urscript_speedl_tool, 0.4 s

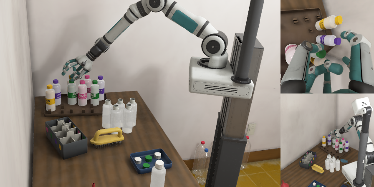R -349 681 1685, -67 73 -17, -45 -21 87, 59, tips 0 -28 146, 64 -21 149, 33 46 146, -17 23 146, 20 7 93. Base. Camera 854, 3 41 91, 100 -6 0

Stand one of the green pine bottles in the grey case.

speedl(in_tool([-0.028, -0.009, 0.032, 0.00, 0.00, 0.00]), a=5)
rq_move(158)
set_thumb([0.000, 0.000, 0.000])
set_index([-0.017, 0.006, -0.003])
set_middle([0.000, 0.000, 0.000])
set_ring([0.000, 0.000, 0.000])
set_little([0.000, 0.000, 0.000])
set_base([0.000, 0.000, 0.000])
